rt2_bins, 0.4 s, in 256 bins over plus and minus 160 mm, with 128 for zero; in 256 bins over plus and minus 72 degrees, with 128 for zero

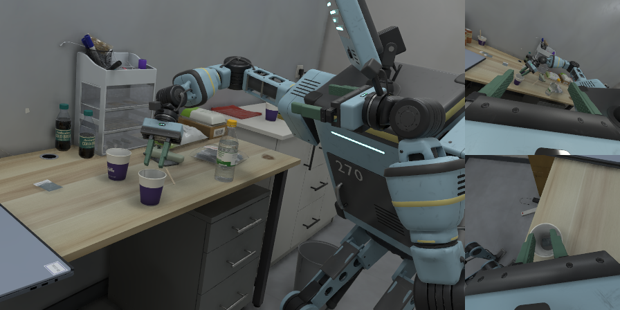R 536 -378 123, 42 49 -77, 76 -65 0, 30. L 410 62 407, 15 -99 -7, -95 -17 28, 110. Camera 1060 691 547, -57 -77 -30, -82 55 14

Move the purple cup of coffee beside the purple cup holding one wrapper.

0 128 128 134 128 128 128 185 128 128 128 128 128 128 0
